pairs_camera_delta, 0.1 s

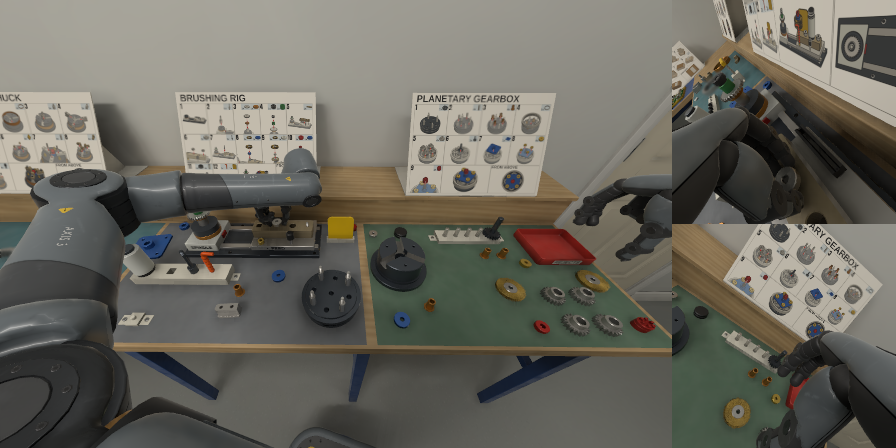R 445 16 368, 0 75 67, 9 -66 74, 62, tips 17 7 124, 27 86 125, 6 86 125, -13 40 67. L -181 -11 682, 0 74 67, 99 11 -13, 24, tips 16 -24 124, 25 -65 125, 6 -65 125, -13 -40 66. Base. Head 15 42. Camera 1401, 0 -74 -67

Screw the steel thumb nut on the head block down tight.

R: position x=-1 y=-1 z=-1 rotation rx=+0.1 ry=+0.0 rz=+0.0 grip=+1 thumb thumb_x=+0 thumb_y=+0 thumb_z=+0 index index_x=+0 index_y=+0 index_z=+0 middle middle_x=+0 middle_y=+0 middle_z=+0 ring ring_x=+0 ring_y=+0 ring_z=+0 | L: position x=+0 y=-1 z=-1 rotation rx=-0.2 ry=+19.6 rz=+17.6 grip=-18 thumb thumb_x=+2 thumb_y=-15 thumb_z=-3 index index_x=+0 index_y=+3 index_z=-2 middle middle_x=+0 middle_y=+5 middle_z=-3 ring ring_x=+0 ring_y=+0 ring_z=-3 | base forward=+0 left=+0 turn_left=+0.0
